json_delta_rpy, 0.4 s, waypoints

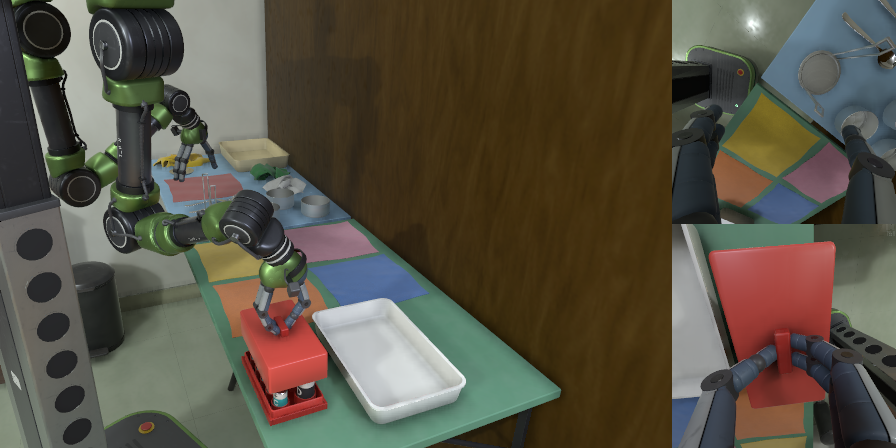R 159 -494 948, -6 2 -100, -91 41 6, 10, tips 0 -14 144, 12 13 146, -12 13 146. L 462 203 1026, 0 0 -100, 98 17 0, 126, tips 0 75 145, 12 -74 147, -12 -74 147. Base. Camera -408 -1111 1523, 70 60 -40, 66 -75 3

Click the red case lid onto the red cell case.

{"right": {"position": {"x": 0.6, "y": -0.3, "z": -12.0}, "rotation": {"roll": -0.2, "pitch": 0.6, "yaw": 0.5}, "grip": 0.00, "thumb": {"thumb_x": 0.0, "thumb_y": 17.1, "thumb_z": -7.1}, "index": {"index_x": 0.0, "index_y": -17.0, "index_z": -8.0}, "middle": {"middle_x": 0.0, "middle_y": -17.0, "middle_z": -7.1}}, "left": {"position": {"x": 0.0, "y": 0.1, "z": 0.0}}, "base": {"forward": 0.1, "left": -0.2, "turn_left": 0.0}}
